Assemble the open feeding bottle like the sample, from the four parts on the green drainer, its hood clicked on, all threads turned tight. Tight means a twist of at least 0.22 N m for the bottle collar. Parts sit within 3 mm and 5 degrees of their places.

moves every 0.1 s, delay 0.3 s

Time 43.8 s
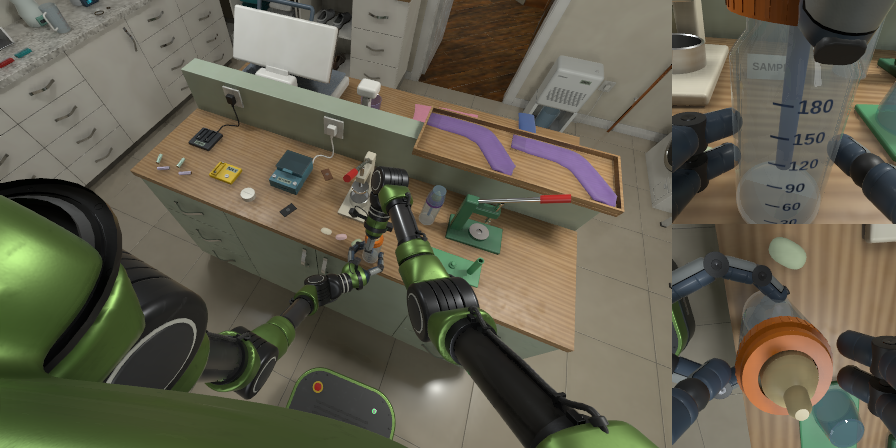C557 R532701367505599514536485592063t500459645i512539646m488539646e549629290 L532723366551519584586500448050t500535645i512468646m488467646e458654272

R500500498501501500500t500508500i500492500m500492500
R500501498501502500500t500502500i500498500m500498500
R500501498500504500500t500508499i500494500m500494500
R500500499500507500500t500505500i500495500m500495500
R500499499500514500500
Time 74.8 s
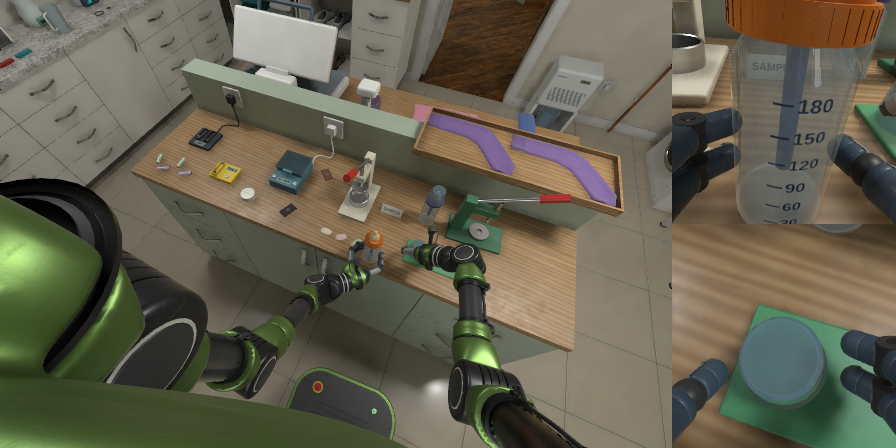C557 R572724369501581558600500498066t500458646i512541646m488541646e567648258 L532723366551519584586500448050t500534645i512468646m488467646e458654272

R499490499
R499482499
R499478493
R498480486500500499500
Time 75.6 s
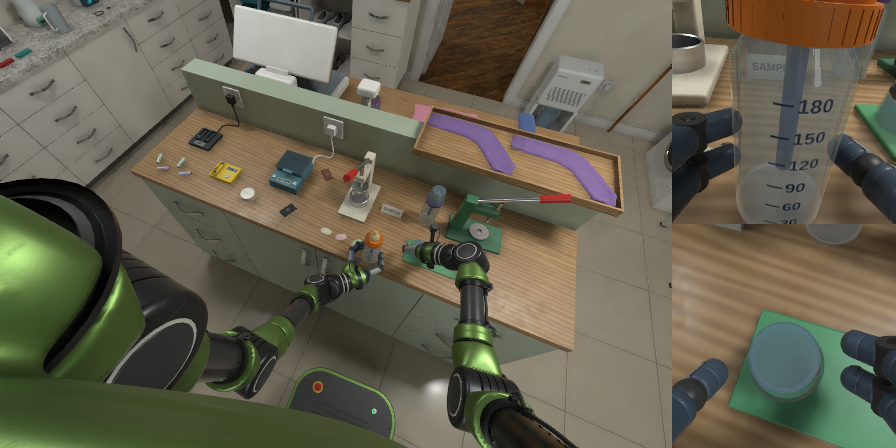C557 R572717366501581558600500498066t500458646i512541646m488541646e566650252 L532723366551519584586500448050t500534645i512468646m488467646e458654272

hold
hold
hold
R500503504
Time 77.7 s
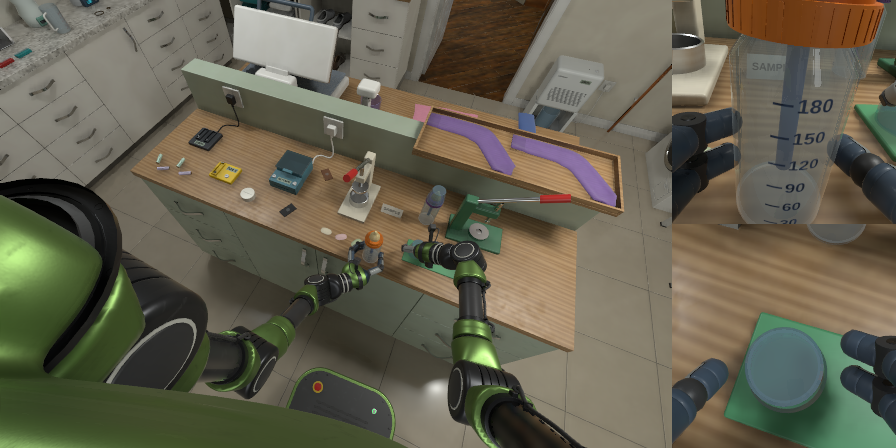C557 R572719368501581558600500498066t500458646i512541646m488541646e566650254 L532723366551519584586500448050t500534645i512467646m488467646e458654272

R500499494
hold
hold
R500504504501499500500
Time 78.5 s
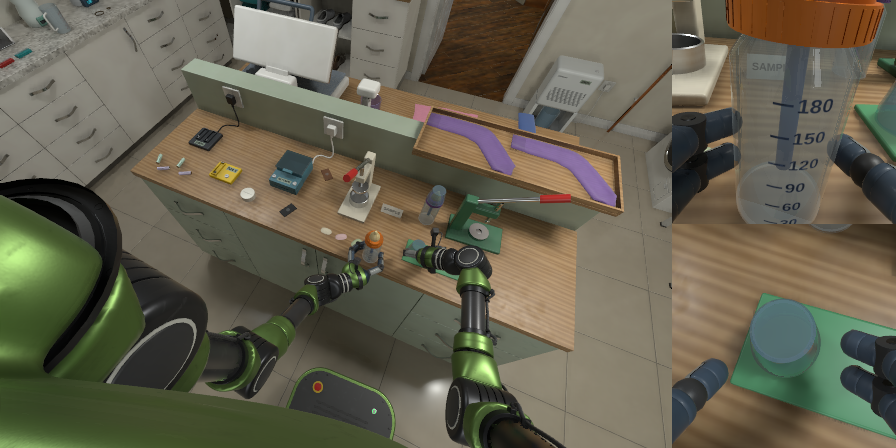C557 R572717364501581558600500499066t500458646i512541646m488541646e566650252 L532723366551519584586500448050t500534645i512467646m488467646e458654272

R500511508
R500507504
R499503501
hold
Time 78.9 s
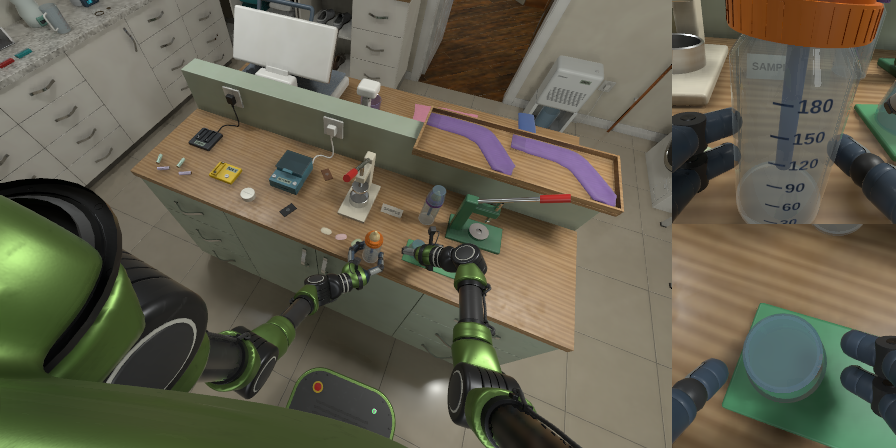C557 R572723369501581558600500499066t500458646i512541646m488541646e567648258 L532723366551519584586500448050t500534645i512467646m488467646e458654272

hold
hold
Rt500504500i500496500m500496500
Rt500505500i500495500m500495500
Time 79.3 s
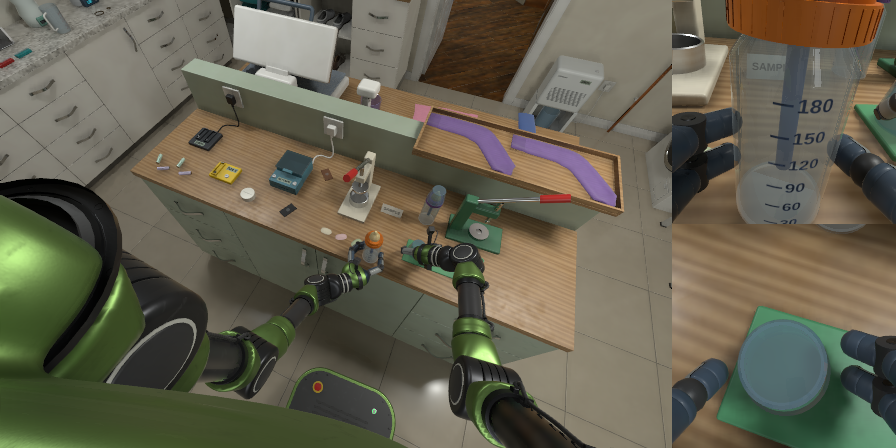C557 R572724370501581558600500499066t500458646i512541646m488541646e567648259 L532723366551519584586500448050t500534645i512467646m488467646e458654272

R500499499t500505500i500495500m500495500
Rt500505500i500495500m500495500
Rt500505500i500495500m500495500
Rt500505500i500495500m500495500
Rt500505500i500495500m500495500
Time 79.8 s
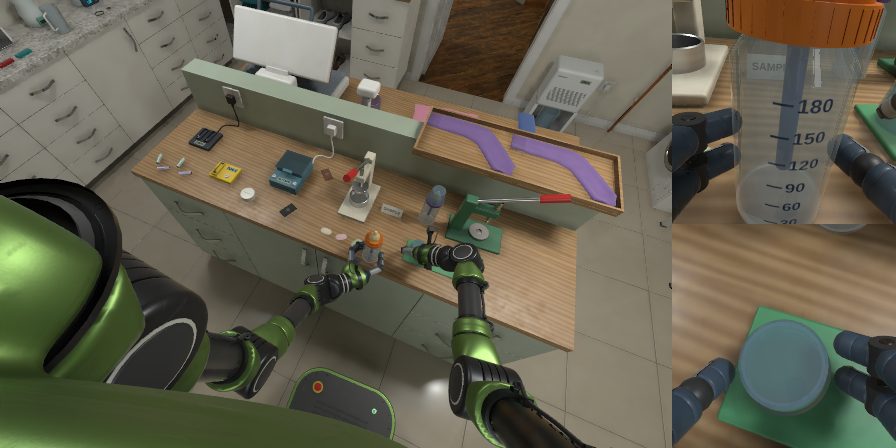C557 R572724370501581558600500499056t500463646i512536646m488536646e567648259 L532723366551519584586500448050t500534645i512467646m488467646e458654272

Rt500501500i500495500m500500501
Ri500495500m500501500
Rt500504499i500498500m500497500
Rt500510498i500495499m500493499
Rt500515496i500492498m500490498
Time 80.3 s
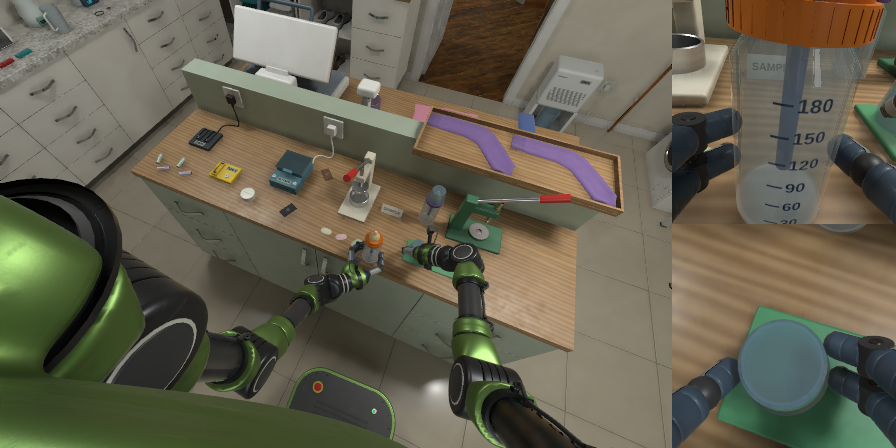C557 R572724370501581558600500499049t500466646i512531647m488533647e567648259 L532723366551519584586500448050t500534645i512467646m488467646e458654272

R500498499i500491498m500490498
R500492499t500514497i500489498m500489498
R499484499
R495474497500498500500m500488498
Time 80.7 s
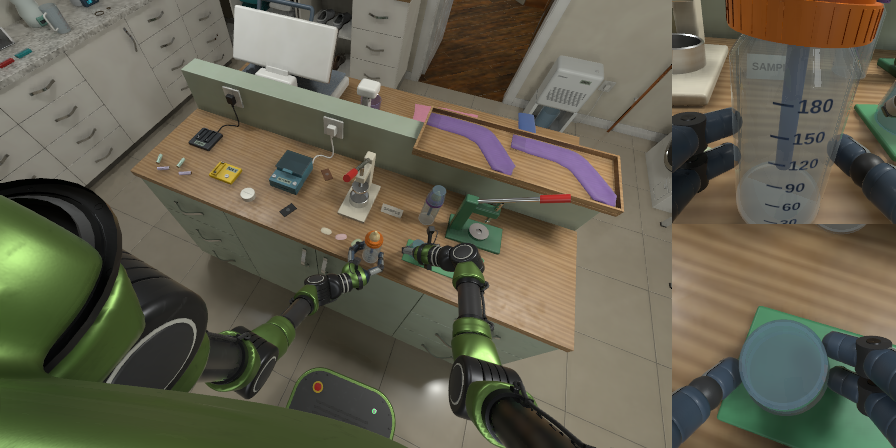C557 R572724370501581558600500499045t500469645i512530647m488532647e567648259 L532723366551519584586500448050t500534645i512467646m488467646e458654272

R490466495500495500500t500512497
R481458491500492500500
R474453488500491500500
R467452485500490500500
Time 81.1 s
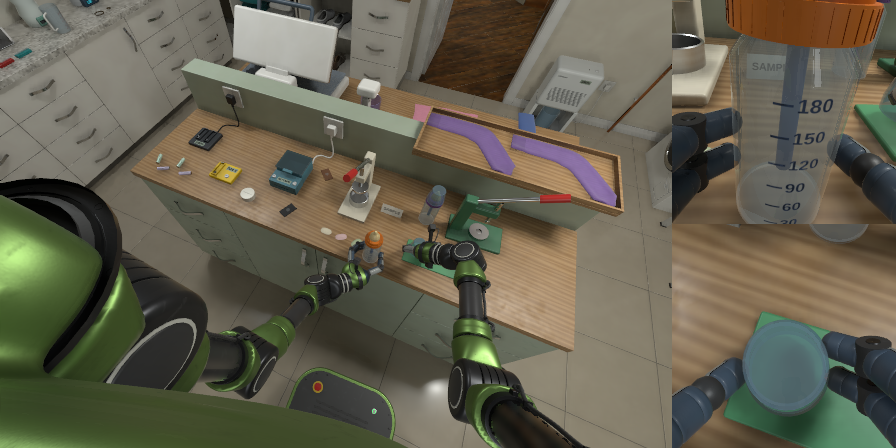C557 R571719369500581558600500500043t500470645i512530647m488532647e566649256 L532723366551519584586500448050t500534645i512467646m488467646e458654272

R464452484500489500500
R462454483500489500500
R462456482500489501500
R462461483500490501500
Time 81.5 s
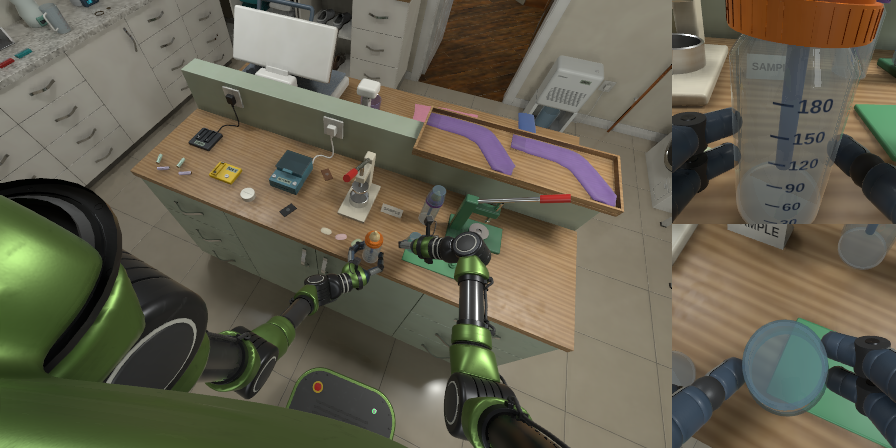C557 R562703365494581558599500511043t500470645i512529647m488531647e563651250 L532723366551519584586500448050t500534645i512467646m488467646e458654272

R464466484500491501500
R468473485500492500500
R471479487500493500500
R476487489500494500500
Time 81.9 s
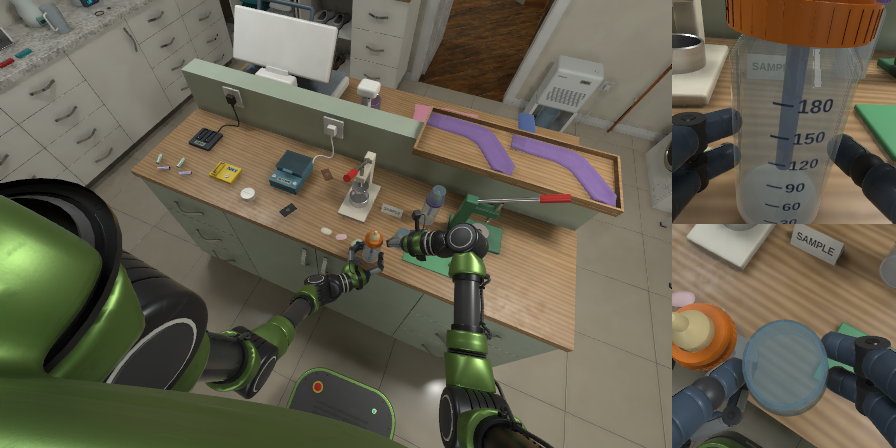C557 R549688360486581557597500523043t500470645i512529647m488531647e561652247 L532723366551519584586500448050t500534645i512467646m488467646e458654272

R481493491
R488497494
R494499496500499501500
hold
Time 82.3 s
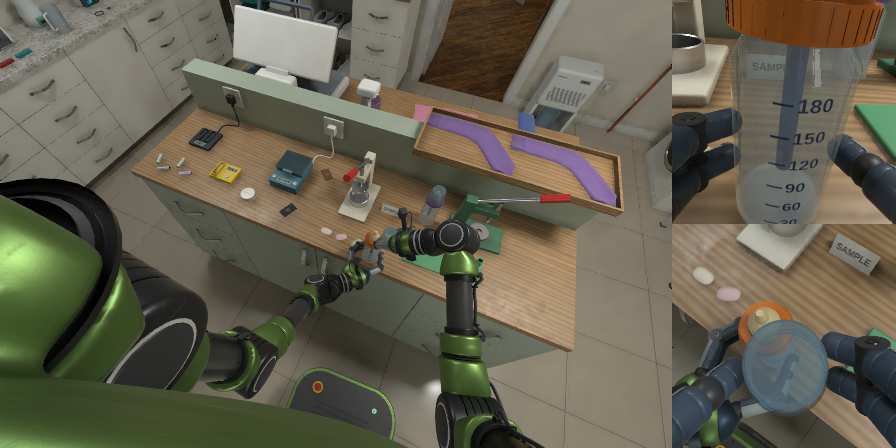C557 R539681356482581556595500531043t500470645i512529647m488531647e560652245 L532723366551519584586500448050t500534645i512467646m488467646e458654273

hold
hold
R498499504
R496500510500500499500
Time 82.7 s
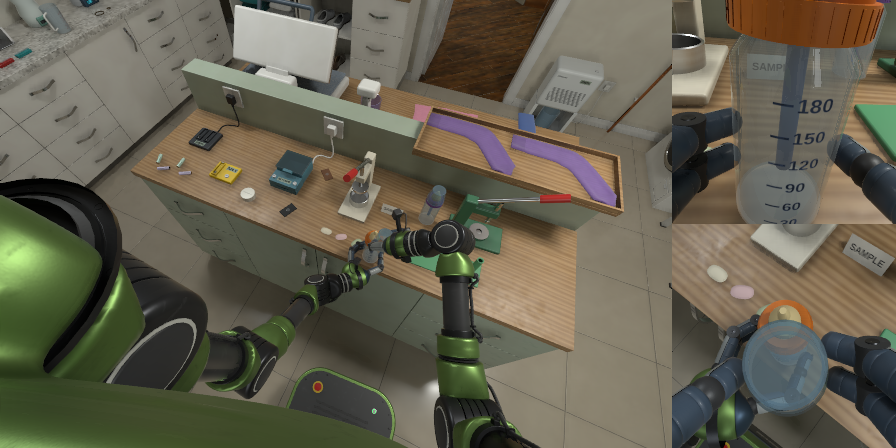C557 R537681355481581555595501532043t500470645i512529647m488531647e559652245 L532723366551519584586500448050t500534645i512467646m488467646e458654272

R493500517
R492501521
R491503523500500499500
R492507522499500499500
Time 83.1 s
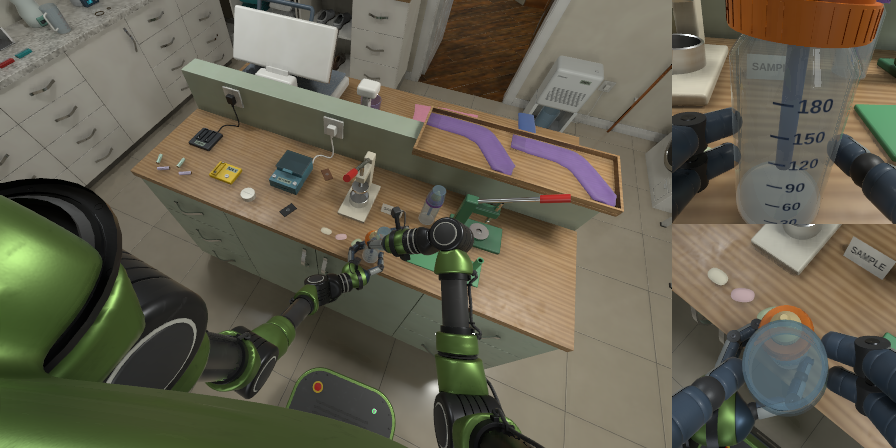C557 R536681358481581555595500532043t500470645i512529647m488531647e559652248 L532723367551519584586500448050t500534645i512467646m488467646e458654273

R493513517
R495518512
R497522505
R499522501
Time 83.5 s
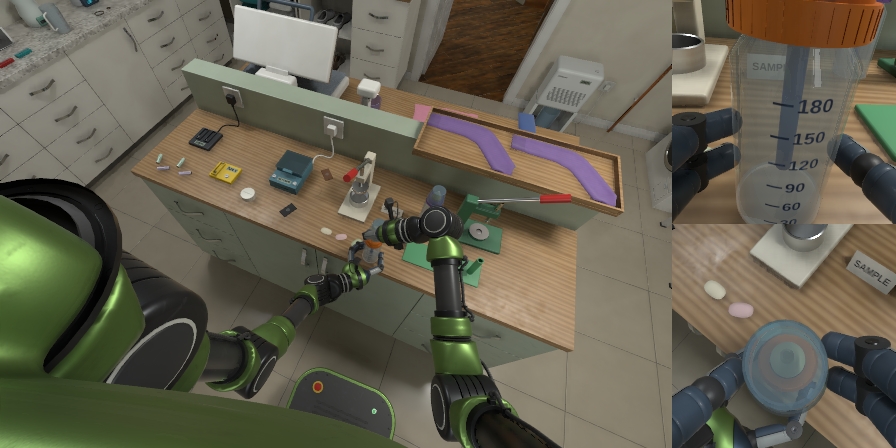C557 R533684365482582554595499532043t500470645i512529647m488531647e559650255 L532723366551519584586500448050t500534645i512467646m488467646e458654272

R500520499
R500517499
R500513499
R500509499
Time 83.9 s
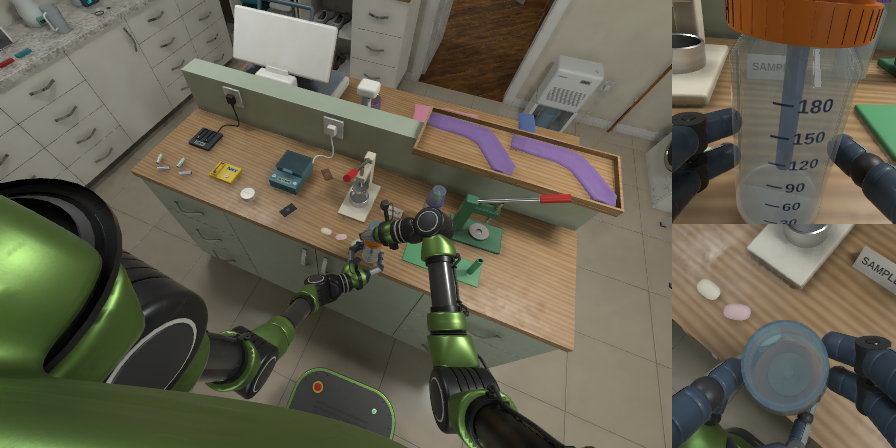C557 R532692367482582554595499532044t500469645i512530647m488532647e558649256 L532723366551519584586500448050t500534645i512467646m488467646e458654272

R500508498
hold
hold
R500501499500500500500
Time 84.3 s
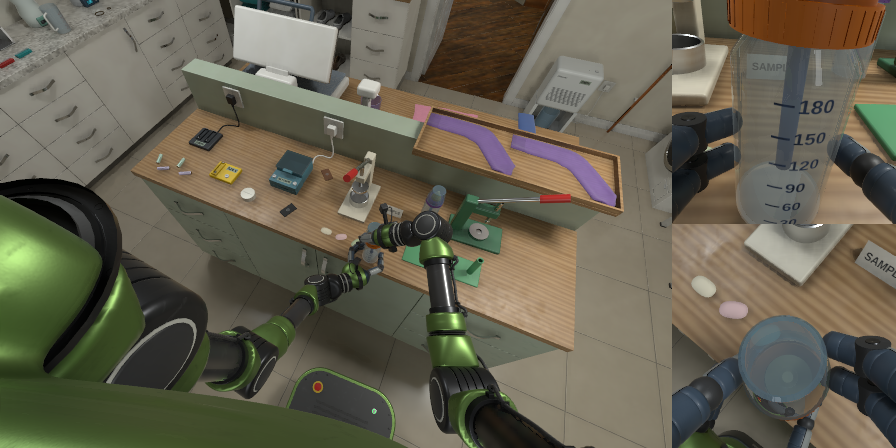C557 R533695367482582554595499532045t500469645i512530647m488532647e559649256 L532723367551519584586500449050t500534645i512467646m488467646e459654273

hold
Rt500516497i500486496m500485497
Rt500527491i500477492m500477493
R500502499t500534487i500472490m500471491
R500505499
R500508499
R500511499t500534487
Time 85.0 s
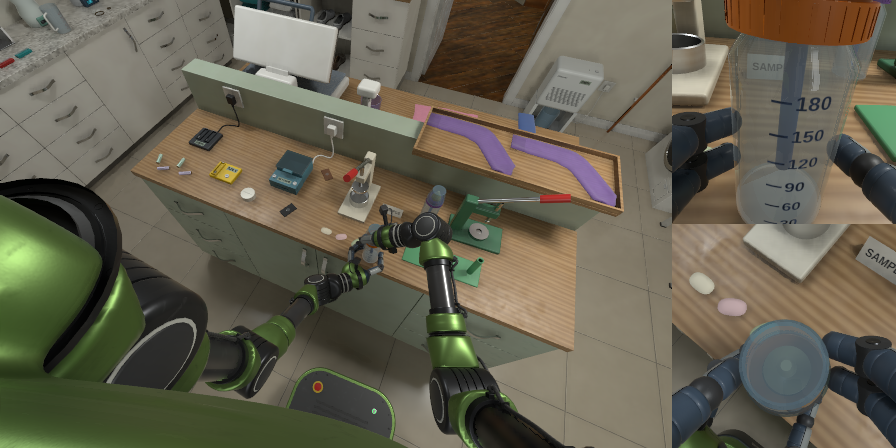C557 R533695367482582554595499532044t500469645i512529646m488532646e559649256 L532723367551519584586499448050t500534645i512467646m488467646e459654273

R500513499
R500515499t500535485i500473491
R500516500
hold
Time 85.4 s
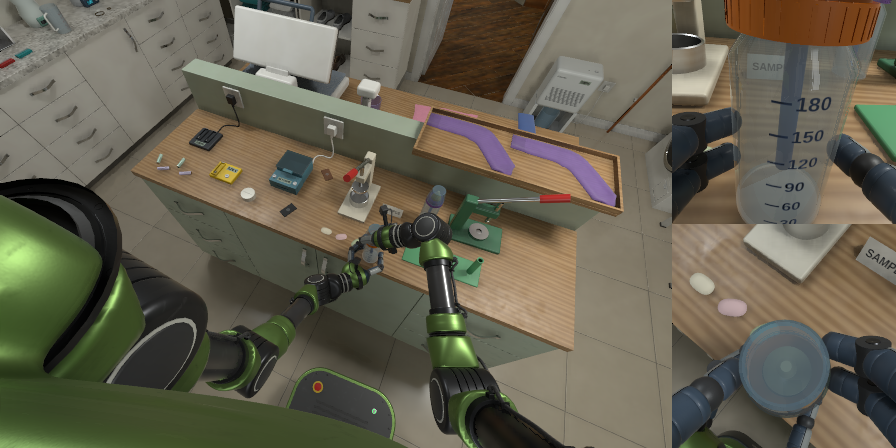C557 R533696368482582555595499532044t500469645i512529646m488532646e559650257 L532723367551519584586500449050t500534645i512467646m488467646e459654274

R500515500
R500511500
R500506500
R500502500
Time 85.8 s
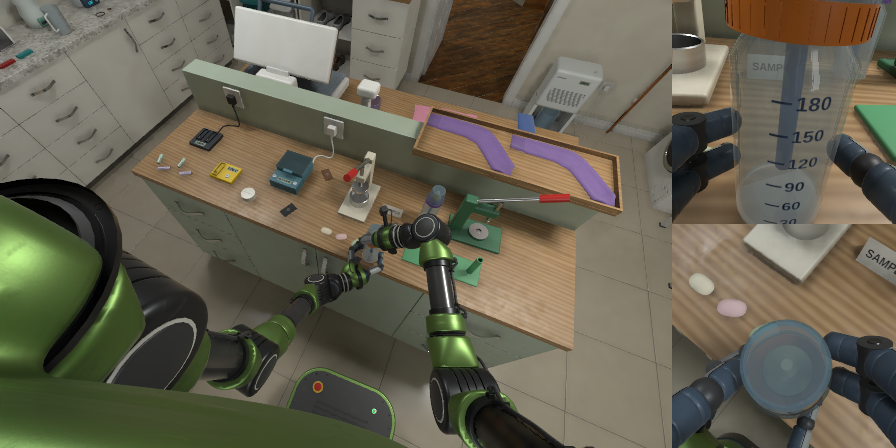C557 R533696368482581556595499532044t500470644i512530646m488532646e559650257 L532723368551519584586500449050t500534645i512467646m488467646e459654275

R500498500
R499496500
R499494499
hold
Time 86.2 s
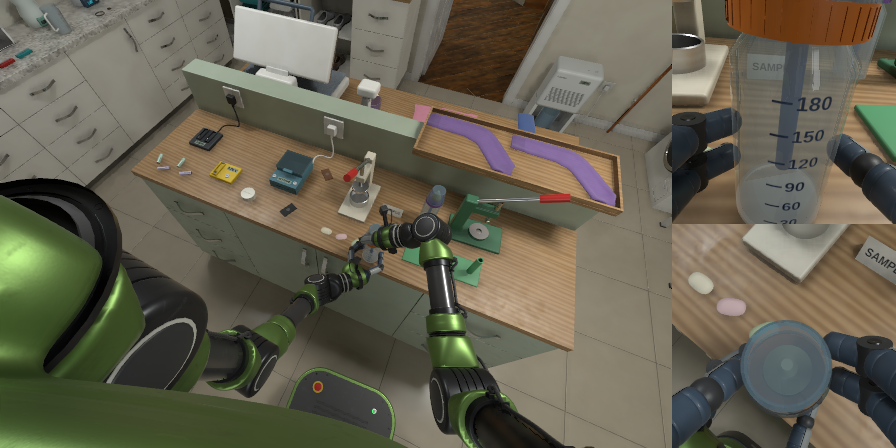C557 R533696368483582555595499532044t500470644i512530646m488532646e559649257 L532723367551519584586500448050t500534645i512467646m488467646e459654273

hold
hold
hold
hold
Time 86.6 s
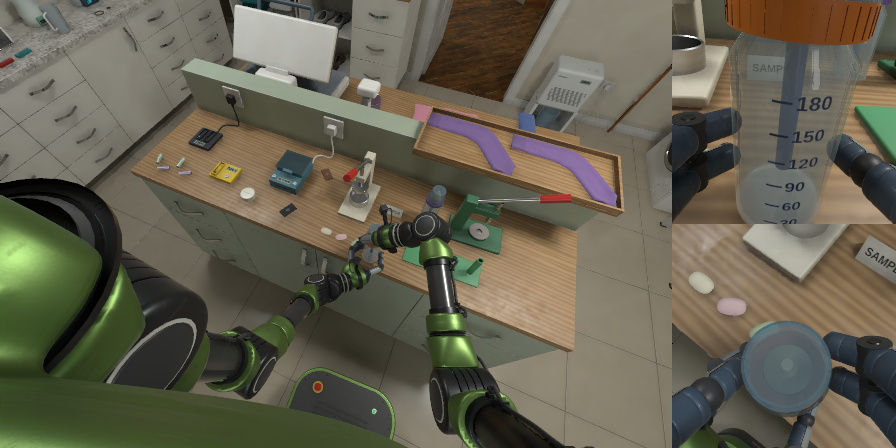C557 R533695367483582554595499532044t500470644i512530646m488532646e558649256 L532722366551519584586500449050t500534645i512467646m488467646e458654272

R500500500t500526491i500479494m500478494 Lt500474492i500522494m500522494
R500502500t500509498i500493499m500492499 Lt500491498i500508499m500508499
Rt500499500i500501500m500501500 Lt500501500i500499500m500499500
R500499498t500498500i500502500m500502500 Lt500502500i500498500m500498500
R501494496t500497500i500502500m500503500 Lt500503500i500497500m500497500
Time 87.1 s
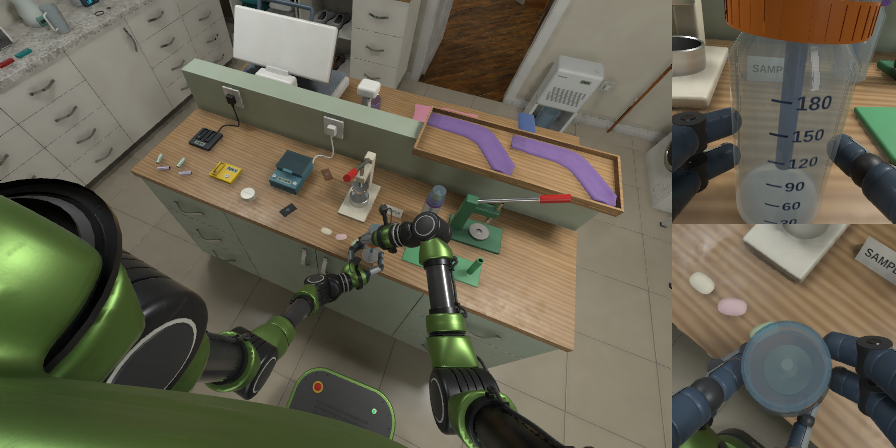C557 R533695367483582554595499532044t500470644i512530646m488533646e558649256 L532722366551519584586500449050t500535645i512467646m488467646e458654272

R501487493t500497500i500503500m500503500 L499499498t500504500i500497500m500497500
R503479488t500488501i500512500m500511500 L496496493499500501500t500512500i500488500m500488500
R504473483t500486501i500513500m500511500 L492493485496500503500t500515500i500485500m500485500
R506469475 L486488475493500504500m500488500
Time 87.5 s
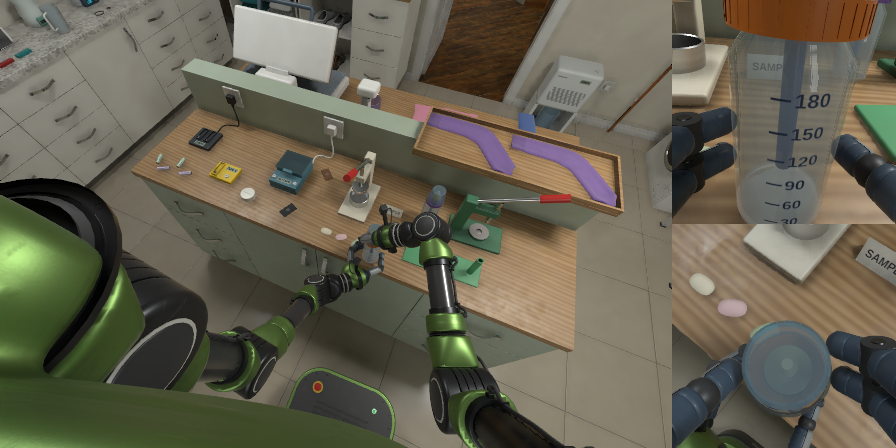C557 R533694367482582554595499532050t500467644i512533647m488536646e559650255 L532723366551519584586500448057t500538645i512464646m488464646e458654272

R507468468 L481483467490500506500t500506500i500493500
R507470467 L478477462489500507500
R507473469t500499500 L477472462488500507500
R506479475i500501500 L479471465489500507500
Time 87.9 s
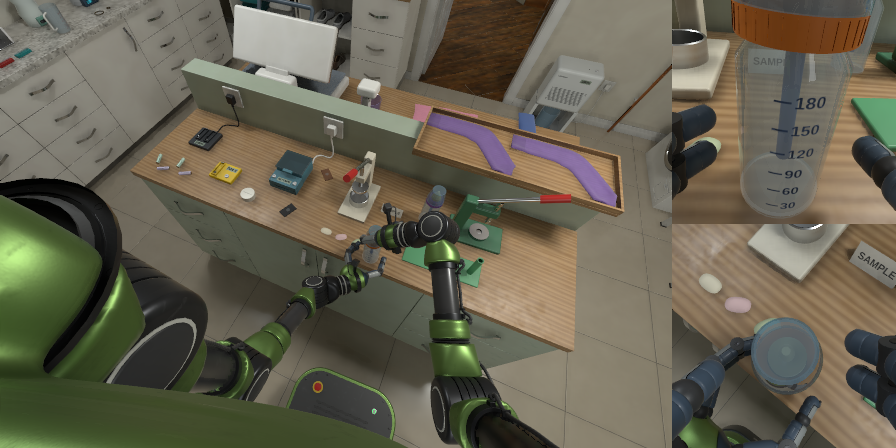C557 R534685361482582554595499532075t500454645i512545647m488546646e559651249 L529721361550526583586500448085t500552645i512450646m488450646e452654260

R505484481 L481473470489500506500
R503490489 L485477476491500505500
L488482481493500504500
L493488488
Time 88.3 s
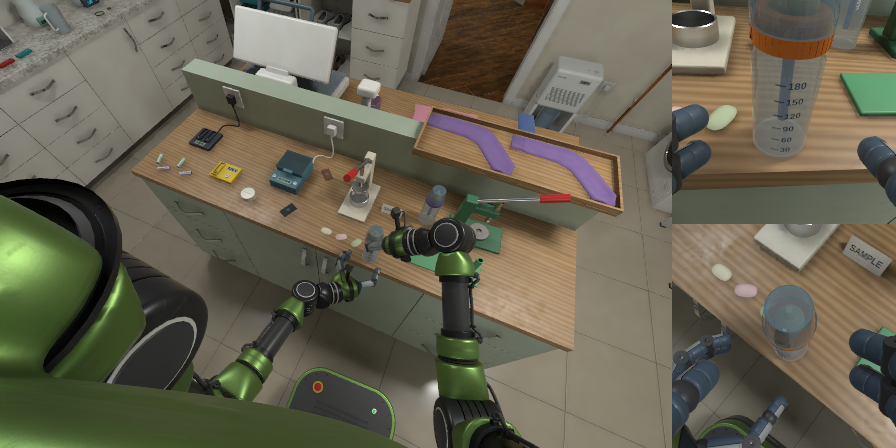C557 R537676351482582554595499532077t500453645i512546647m488547646e559653243 L521712349547541578585500448087t500553645i512448646m488449646e444651244

hold
L499498497
L500499499500500500500
hold
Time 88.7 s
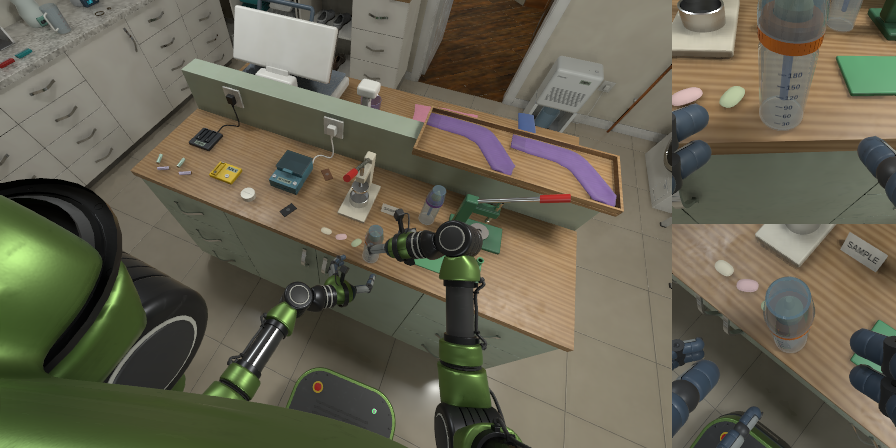C557 R537674349482582554595499532077t500453645i512547647m488547646e559653242 L517706343545549574585500448087t500553645i512448646m488449646e441648238

hold
hold
hold
hold
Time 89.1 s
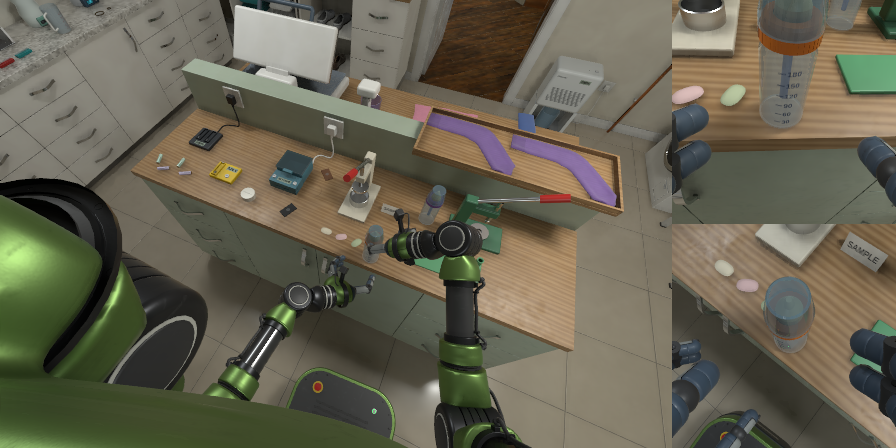C557 R537674350482582554595499532077t500453645i512547647m488547646e559653242 L517706342545550574585500448087t500553645i512448646m488449646e441648238

hold
hold
hold
hold
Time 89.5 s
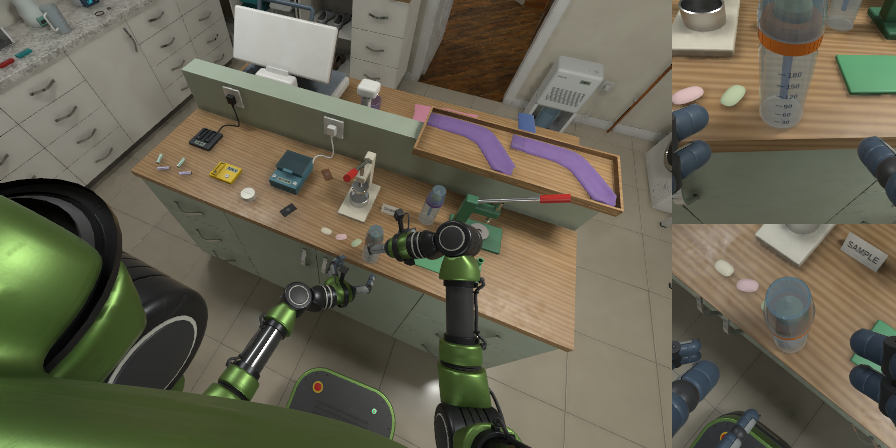C557 R537674349482582554595499532077t500453645i512547647m488547646e559653242 L517706342545550574585500448087t500553645i512448646m488449646e441648238

done
